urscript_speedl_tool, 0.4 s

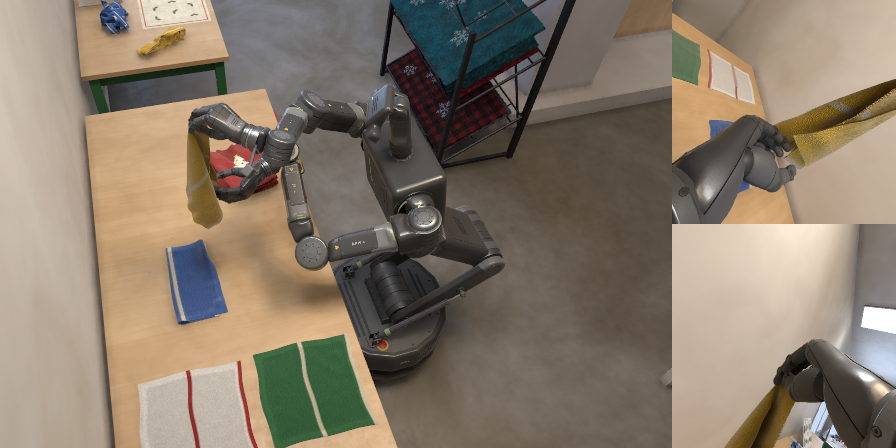R -290 1041 1104, -81 50 30, -47 -87 17, 0, tips 14 61 115, 22 46 122, 4 51 124, -13 49 122, -28 51 109. L -264 1289 1150, -100 7 0, -2 -21 98, 20, tips 15 -29 124, 21 -64 126, 4 -64 125, -13 -64 122, -28 -67 109. Base. Camera 2383, 5 78 62, 100 -6 0

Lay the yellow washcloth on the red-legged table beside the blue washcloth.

speedl(in_tool([0.000, 0.000, 0.000, 0.00, 0.00, 0.00]), a=5) # right
rq_move(255) # right
set_thumb([0.000, 0.000, 0.000]) # right
set_index([0.000, 0.000, 0.000]) # right
set_middle([0.000, 0.000, 0.000]) # right
set_ring([0.000, 0.000, 0.000]) # right
set_little([0.000, 0.000, 0.000]) # right
speedl(in_tool([0.000, 0.008, 0.033, 0.00, 0.00, 0.00]), a=5) # left
rq_move(202) # left
set_thumb([0.000, 0.000, 0.000]) # left
set_index([0.000, 0.000, 0.000]) # left
set_middle([0.000, 0.000, 0.000]) # left
set_ring([0.000, 0.000, 0.000]) # left
set_little([0.000, 0.000, 0.000]) # left
set_base([0.000, 0.000, 0.000])
